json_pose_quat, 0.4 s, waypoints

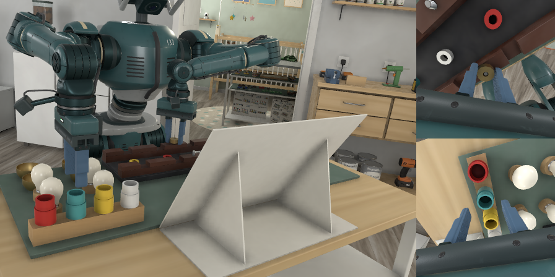R 596 -404 132, 0 0 -100, -100 2 0, 54. L 311 -13 69, 0 0 -100, -76 -65 0, 27. Base. Camera 1290 -630 444, -76 58 -30, 58 81 10
{"right": {"position": [0.596, -0.404, 0.132], "rotation": [0.001, -0.701, 0.713, 0.000], "gripper": 0.054}, "left": {"position": [0.311, -0.013, 0.069], "rotation": [0.001, 0.910, -0.415, -0.001], "gripper": 0.027}, "base": [0.000, 0.000, 0.000]}

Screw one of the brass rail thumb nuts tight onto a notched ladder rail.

{"left": {"position": [0.310, -0.013, 0.069], "rotation": [0.000, 0.866, -0.500, -0.001], "gripper": 0.015}}
